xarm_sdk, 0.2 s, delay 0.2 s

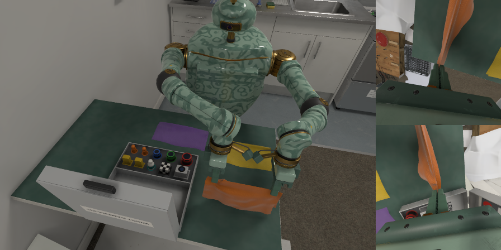R 673 -22 144, 20 -2 -98, 98 -9 20, 2. L 695 165 144, 20 -2 -98, -97 10 -20, 2. Base. Camera 1121 -64 798, -72 -8 -69, -13 99 1
right.set_servo_cartesian([672.8, -21.6, 144.2, 168.4, 0.2, 84.5])
right.set_gripper_position(15)
left.set_servo_cartesian([694.5, 165.2, 143.9, -168.2, 0.2, -95.7])
left.set_gripper_position(15)
base.move(0.0, 0.0, 0.0)

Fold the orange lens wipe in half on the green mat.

right.set_servo_cartesian([672.8, -21.7, 144.1, 168.4, 0.2, 84.5])
right.set_gripper_position(0)
left.set_servo_cartesian([694.6, 165.4, 143.9, -168.2, 0.3, -95.7])
left.set_gripper_position(0)
base.move(0.1, 0.1, 0.0)
